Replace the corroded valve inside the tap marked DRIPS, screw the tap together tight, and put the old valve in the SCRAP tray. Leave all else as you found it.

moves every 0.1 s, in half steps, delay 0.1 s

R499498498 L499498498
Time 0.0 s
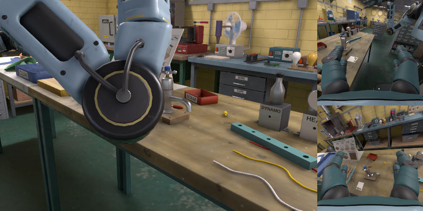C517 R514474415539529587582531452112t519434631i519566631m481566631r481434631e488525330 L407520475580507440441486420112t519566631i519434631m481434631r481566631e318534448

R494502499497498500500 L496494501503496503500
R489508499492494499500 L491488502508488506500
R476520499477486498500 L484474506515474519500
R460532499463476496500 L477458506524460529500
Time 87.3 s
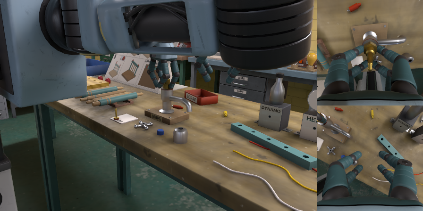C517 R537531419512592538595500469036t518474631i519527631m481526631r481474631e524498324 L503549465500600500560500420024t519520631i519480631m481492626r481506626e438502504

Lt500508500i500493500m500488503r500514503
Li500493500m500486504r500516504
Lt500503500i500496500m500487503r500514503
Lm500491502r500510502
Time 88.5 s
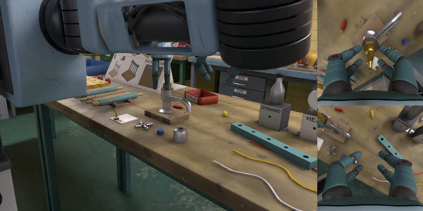C517 R537531419512592538595500469036t518474631i519527631m481526631r481474631e524498324 L502548468500600500486500401037t519527631i519473631m481474631r481526631e436502506

L509500521500652500500e500494500
L514500517500652500500e506496495
L516500513500652500500e509496492
L518498509500652500500e514496489
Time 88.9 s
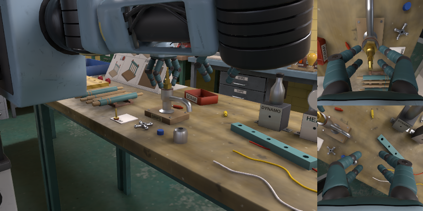C517 R537531419512592538595500469036t518474631i519527631m481526631r481474631e524498324 L504549471500600500418500443037t519527631i519473631m481474631r481526631e436501506

L519498505500652500500e515496487
L520498499500652500500e517496483
L521498493500652500500e519498482
L520498489500652500500e519498482
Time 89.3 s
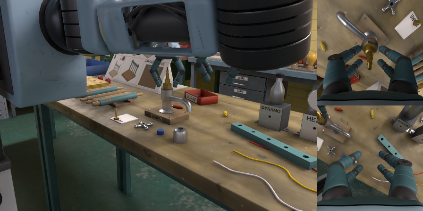C517 R537531419512592538595500469036t518474631i519527631m481526631r481474631e524498324 L508549472500600500402500521037t519527631i519473631m481474631r481526631e438501504

L517498486500652500500e519498482
L514498483500652500500e517498483
L509500480499652498500e514500486
L505500478499652498500e510500487
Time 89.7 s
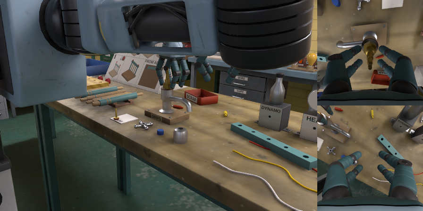C517 R537531419512592538595500469036t518474631i519527631m481526631r481474631e524498324 L511548470499600500449500586037t519527631i519473631m481474631r481526631e441500501

L499500477499652498500e508498491
L494498477502652499500e508500494
L489498478502652499500e502498496
L485498479502652499500e502498499
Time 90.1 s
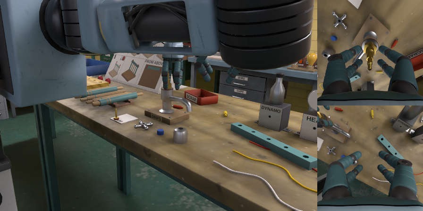C517 R537531419512592538595500469036t518474631i519527631m481526631r481474631e524498324 L511548466500600500529500596037t519527631i519473631m481474631r481526631e442500500

L482500481500648500500e497498503
L480500485500644500500
L480500491500624500500
L482500494500596500500
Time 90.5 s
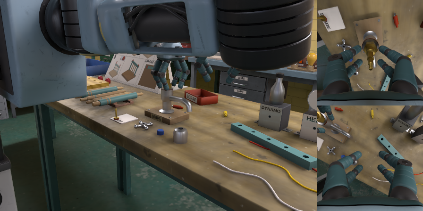C517 R537531419512592538595500469036t518474631i519527631m481526631r481474631e525498324 L509549463500600500589500546037t519527631i519473631m481474631r481526631e442500500

L487500497500562500500
hold
L496500501500514500500
hold
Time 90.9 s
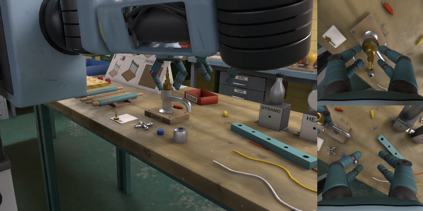C517 R537531419512592538595500469036t518474631i519527631m481526631r481474631e525498324 L507549463500600500599500512037t519527631i519473631m481474631r481526631e441500501

hold
L497498500
Lt500499500i500501500m500501500
Lt500488500i500512500m500511500r500489500
hold
Lt500489500i500512500m500511500r500489500
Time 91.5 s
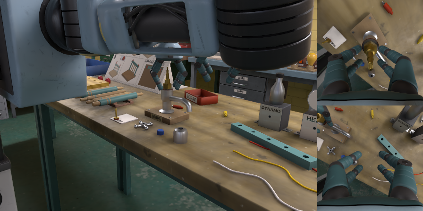C517 R537531419512592538595500469036t518474631i519527631m481526631r481474631e525498324 L507549463500600500599500511033t519524631i519475631m481475631r481525631e441500501

Lt500499499i500502499m500501499r500499499
Lt500494496i500511495m500507496r500493496
Lt500488494i500519491m500514493r500486493
Lt500486494i500521490m500517492r500484492
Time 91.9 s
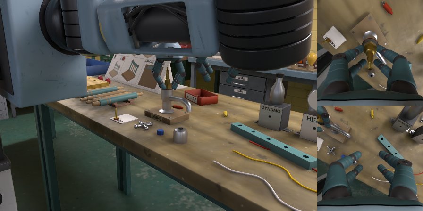C517 R537531419512592538595500469036t518474631i519527631m481526631r481474631e525498324 L507549463500600500599500511023t519520631i519480631m481484630r481516630e441500501

Lt500484495i500522491m500514494r500486494
L498498501500486500500m500508497r500492497
L501498502500466500500
L505498503500432500500
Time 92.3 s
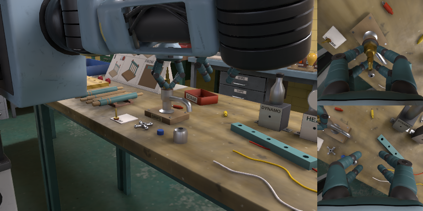C517 R537531419512592538595500469036t518474631i519527631m481526631r481474631e525498324 L507549463500600500599500512021t519519630i519481631m481494626r481506626e441500501

L511498507500398500500e509498492
L515498511500370500500e508496491
L513498515500356500500e508492491
L511498520500350500500
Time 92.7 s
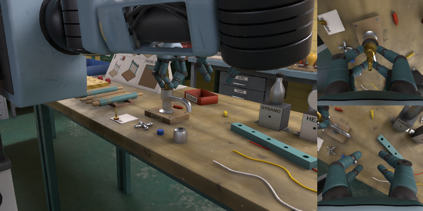C517 R537531419512592538595500469036t518474631i519527631m481526631r481474631e525498324 L509549464500600500583500555021t519518631i519481631m481494626r481506626e442500500

L507498521500348500500
L502498524500348500500
L496498524502348499500
L492498525500348500500e493500511
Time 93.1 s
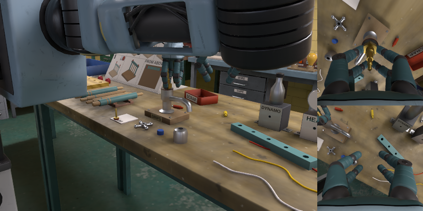C517 R537531419512592538595500469036t518474631i519527631m481526631r481474631e525498324 L511549467500600500517500599021t519518631i519481631m481494626r481506626e442500500

L488498523500348500500e489498512
L482498520500348500500e487498513
L480498517500348500500e486502514
L477498513500348500500e484502516
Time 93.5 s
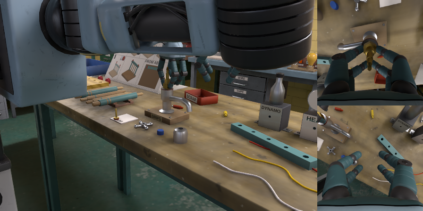C517 R537531419512592538595500469036t518474631i519527631m481526631r481474631e524498324 L510549470500600500439500579021t519518631i519481631m481494626r481506626e440500502

L474498509500348500500
L473498504500348500500
L473498499500348500500
L475498495500348500500e486502511
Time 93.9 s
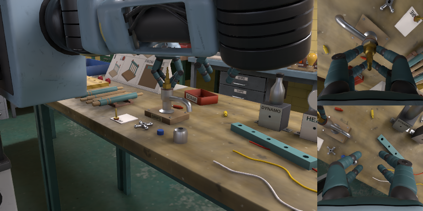C517 R537531419512592538595500469036t518474631i519527631m481526631r481474631e525498324 L507549472500600500400500509021t519518631i519481631m481494626r481506626e438501504

L475498492500348500500
L479498487500348500500
L480498482498348501500
L485498481498348501500e500500500
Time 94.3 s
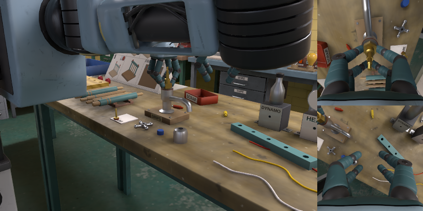C517 R537531419512592538595500469036t518474631i519527631m481526631r481474631e524498324 L504549471500600500426500433021t519518631i519481631m481494626r481506626e436501506

L489498478500348500500
L494498477500352500500
L498498478500356500500
L500498482500376500500
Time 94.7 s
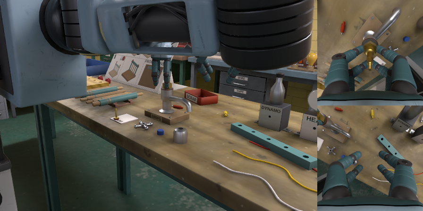C517 R537531419512592538595500469036t518474631i519527631m481526631r481474631e525498324 L502548467500600500498500400021t519518631i519481631m481494626r481506626e436502506

L501498486500404500500
L501498492500436500500
hold
hold
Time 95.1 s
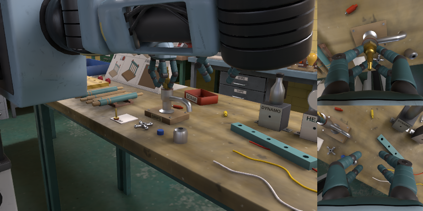C517 R537531419512592538595500469036t518474631i519527631m481526631r481474631e525498324 L503548465500600500554500416021t519518631i519481631m481494626r481506626e438503504

hold
hold
hold
Lt500490497i500516494m500505498r500495498
Lt500497499i500505498m500502499r500498499
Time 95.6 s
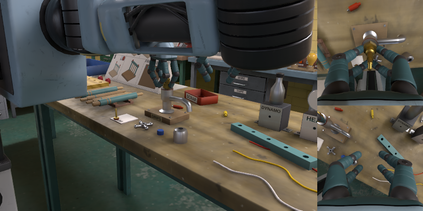C517 R537531419512592538595500469036t518474631i519527631m481526631r481474631e525498324 L503548465500600500559500420022t519519631i519481631m481494627r481506626e438503504

Lt500501500i500499500m500499500r500501500
Lt500503500i500496500m500497500r500503500
Lt500505500i500495500m500493501r500507501
L496500501t500508500i500492500m500486503r500514503
Li500495500m500485504r500515504
Lt500503500m500487503r500513503
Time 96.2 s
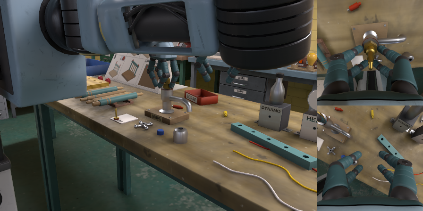C517 R537531419512592538595500469036t518474631i519527631m481526631r481474631e525498324 L503548465500600500559500419032t519524631i519476631m481488628r481512627e438503504

Lm500491502r500508502
Lt500499500r500505501
L497498500499504498500
L494498502499524498500
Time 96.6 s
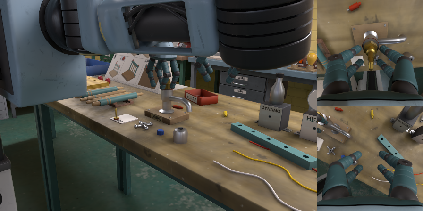C517 R537531419512592538595500469036t518474631i519527631m481526631r481474631e524498324 L503548465500600500559500419038t519528631i519473631m481475631r481525631e438503504

L492498506500550500500e494494505
L492498512502586499500m500499500e491494508
L492498519502616499500e492490509
L495498522500638500500
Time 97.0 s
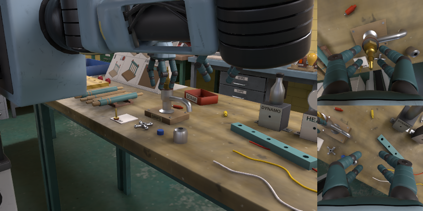C517 R537531419512592538595500469036t518474631i519527631m481526631r481474631e524498324 L502548465500600500540500409038t519527631i519473631m481474631r481526631e437502505

L499498524500646500500
L503498523500650500500
L508498522500652500500e502494499
L511500520500652500500
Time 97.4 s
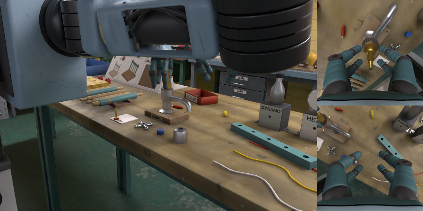C517 R537531419512592538595500469036t518474631i519527631m481526631r481474631e525499324 L502548469500600500466500406038t519527631i519473631m481473631r481526631e436502506

L514498514500652500500
L516500510500652500500
L519498508500652500500
L521500503500652500500e517494486
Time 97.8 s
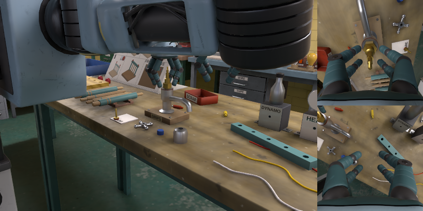C517 R537531419512592538595500469036t518474631i519527631m481526631r481474631e524498324 L505548472500600500408500461038t519527631i519473631m481473631r481526631e436501505

L522500498500652500500e517492483
L519498492499652498500e517492483
L518498488499652498500e517496483
L514498483500652497500e517498483
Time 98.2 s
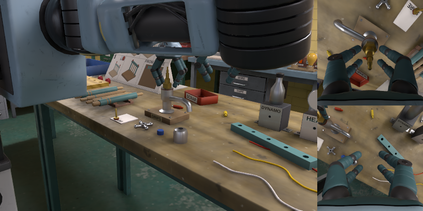C517 R537531419512592538595500469036t518474631i519527631m481526631r481474631e524498324 L509548472499600500409500541038t519527631i519473631m481473631r481526631e439500503

L510498481500652497500e516498484
L508498478502652499500e516500484
L502498477500652500500e511496485
L497498477500652500500
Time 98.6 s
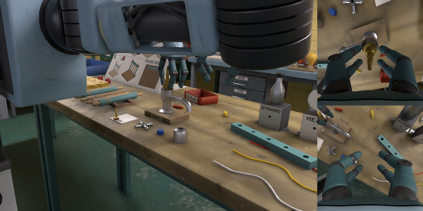C517 R537531419512592538595500469036t518474631i519527631m481526631r481474631e524498324 L511548469500600500469500595038t519527631i519473631m481473631r481526631e441500501

L492500475500652500500
L487500477500652500500
L483500480500650500500
L480498485499646498500e494496505
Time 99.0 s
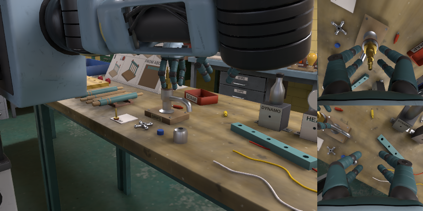C517 R537531419512592538595500469036t518474631i519527631m481526631r481474631e525498324 L511548465500600500549500587038t519527631i519473631m481473631r481526631e442500500

L480500488499636498500
L481500492499610498500
L485500494500580500500
L490500498500546500500
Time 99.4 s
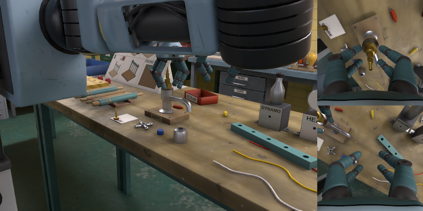C517 R537531419512592538595500469036t518474631i519527631m481526631r481474631e525498324 L508548463500600500595500531038t519527631i519473631m481473631r481526631e441500501

hold
R497498500
hold
hold
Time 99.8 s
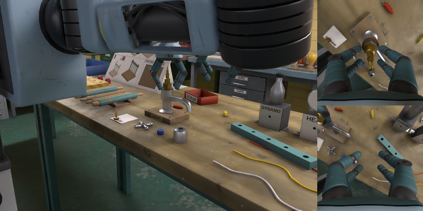C517 R537531419512592538595500469036t518474631i519527631m481526631r481474631e524498324 L507548463500600500599500511038t519527631i519473631m481473631r481526631e441500501

Lt500499500i500501500m500501500r500499500
Lt500488500i500512500m500512500r500488500
hold
Lt500488500i500512500m500512500r500489500
Lt500498499i500502499m500502499r500498499
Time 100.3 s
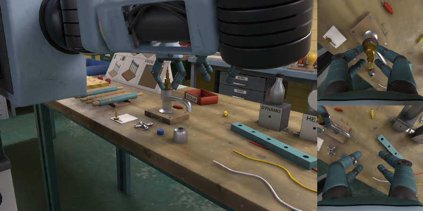C517 R537531419512592538595500469036t518474631i519527631m481526631r481474631e524498324 L507548463500600500599500511023t519520632i519480632m481482631r481517631e441500501

Lt500493496i500511495m500507496r500493496
L496500501t500488493i500520490m500514492r500486492
L498498501500488500500t500486494i500521490m500516492r500484492
L501498502502466499500t500484494i500522491m500514494r500486494
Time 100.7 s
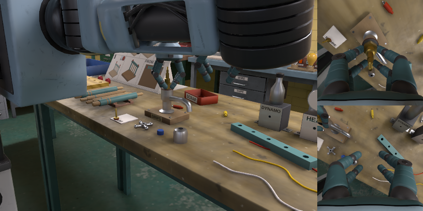C517 R537531419512592538595500469036t518474631i519527631m481526631r481474631e524498324 L507549463500600499599500512021t519519630i519482631m481492627r481508627e441500501

L507496505502432499500m500509497r500491497
L512496508502398499500m500508497
L515496511500372500500i500522491e509498492
L513496515500356500500e508496491
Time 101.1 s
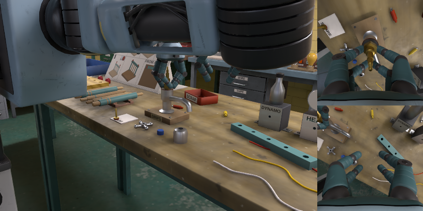C517 R537531419512592538595500469036t518474631i519527631m481526631r481474631e524498324 L509549463500600500588500547021t519519630i519481631m481494627r481506627e442500500

L511496520500350500500e503494495
L506496523500348500500e502496499
L502496524500348500500e498498501
L498496525500348500500e497502505
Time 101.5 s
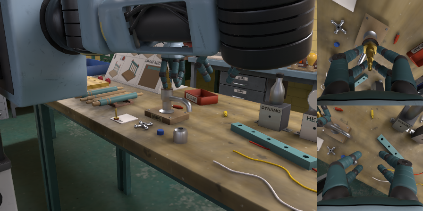C517 R537531419512592538595500469036t518474631i519527631m481526631r481474631e525498324 L511549466500600500528500596021t519518630i519481631m481494627r481506627e442500500

L492496525500348500500e494502508
L488496523500348500500e490502510
L482496520500348500500e487500513
L478498518500348500500e486502514
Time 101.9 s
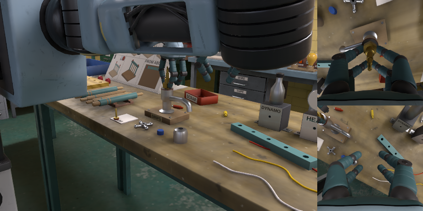C517 R537531419512592538595500469036t518474631i519527631m481526631r481474631e525498324 L511548470500600500448501585021t519518630i519481631m481494627r481506627e441500501

L475498513501348502500e486502514
L474496509500348500500e485502513
L473496504500348500500e487500513
L472498500500348500500
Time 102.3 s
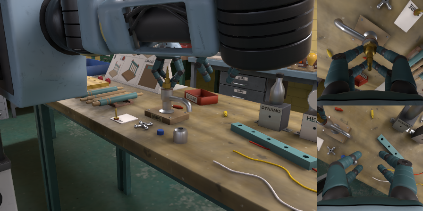C517 R537531419512592538595500469036t518474631i519527631m481526631r481474631e524498324 L508548472500600500402500520021t519518630i519481631m481494627r481506627e438501504

L472498494498348501500
L475498489498348501500
L477498485498348501500
L480496482500348500500i500524490e497500503
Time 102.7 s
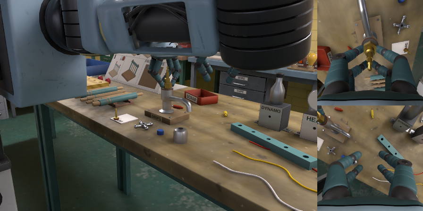C517 R537531419512592538595500469036t518474631i519527631m481526631r481474631e524498324 L504548471500600500419500441021t519518630i519481631m481494627r481506627e436501506

L485496479500348500500e502498499
L489496478500348500500e506498495
L494498477499352498500e508500494
L498498478499356498500
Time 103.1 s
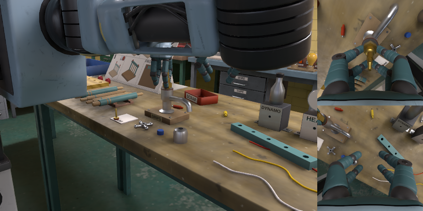C517 R537531419512592538595500469036t518474631i519527631m481526631r481474631e524498324 L502548468500600501488500401021t519518630i519481631m481494627r481506627e436502506

L500498482499376498500
L501498486500404500500
L501498492500438500500
L499498496500466500500
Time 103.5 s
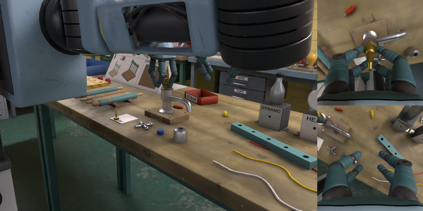C517 R537531419512592538595500469036t518474631i519527631m481526631r481474631e525498324 L503548465500600500550500414021t519518630i519481631m481494627r481506627e437502505

hold
hold
hold
hold
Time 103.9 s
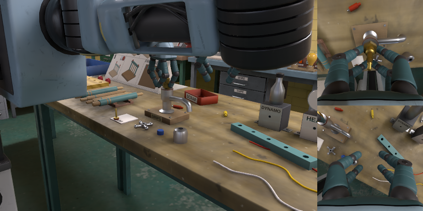C517 R537531419512592538595500469036t518474631i519527631m481526631r481474631e525498324 L503548465500600500559500419021t519518630i519481631m481494627r481506627e438502504

L496496501
L496494501
hold
L496492501
hold
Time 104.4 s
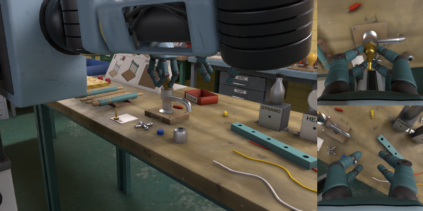C517 R537531419512592538595500469036t518474631i519527631m481526631r481474631e525498324 L503548465500600500559500419021t519518630i519481631m481494627r481506627e438502504

hold
Lt500486495i500524489
L497498500
hold
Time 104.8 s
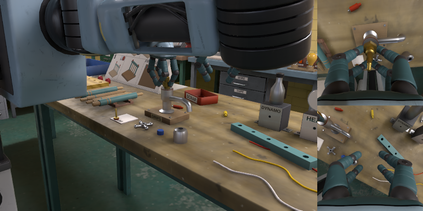C517 R537531419512592538595500469036t518474631i519527631m481526631r481474631e525498324 L503547465500600500559500419021t519518630i519481631m481494627r481506627e438502504

hold
R490498510503500500500t500504501i500495500m500496501r500504501 L497486500
R482500525506498498500 L496472501
R465502552510496497500t500504500i500494499m500495500 L485448510499502498500
R450504578513494494500t500505500i500494500m500494500r500505500 L468432524500504500500
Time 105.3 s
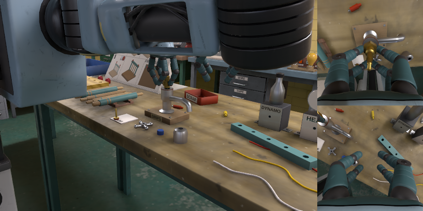C517 R537531420512591539595500469031t518476631i519524631m481524631r481476631e525498324 L503546465500600500559500419021t519518630i519481631m481494627r481506627e438501504

R433506604519494495500t500504499i500494499m500494499r500506499 L440440550500508500500e446464542
R421506622522492495500t500513496i500482494m500481493r500519493 L412460575500512500500e410462561
R413506631523490494500t500505499i500493498m500492498r500508498 L392482592500516500500e382476571
R412506635523490494500t500511496i500484493m500483493r500516493 L381492598500518500500
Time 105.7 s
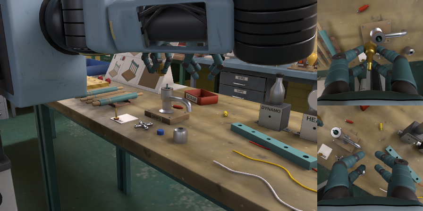C517 R529532435514587547596500472017t518483630i519516630m481516630r481483630e532498335 L496537471500600500556500417021t519518630i519481631m481494627r481506627e431496510

R412508635525490495500t500495502i500508503m500508503r500492503 L378496600498518501500
R415510632525490495500e530510634 L377500599500518503500
R422520619525490495500e518514623 L380500596500518503500
R432532600520492496500 L388500590501518502500
